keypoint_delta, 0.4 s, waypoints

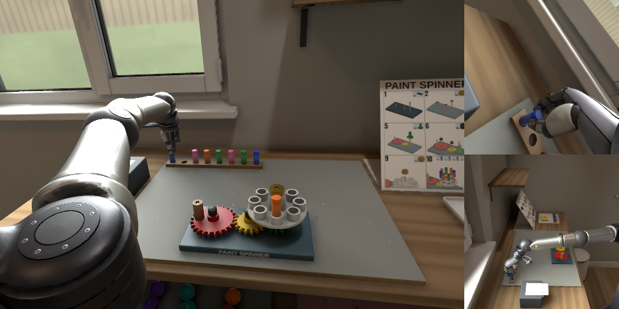R -223 369 839, 0 100 0, -10 1 100, 12, tips 13 28 105, 20 53 105, 5 51 106, -8 34 51. Base. Camera 435, -3 43 90, 100 6 0

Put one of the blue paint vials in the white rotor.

R526447461500500511502500488t501508498i499496499m500496499r500501499
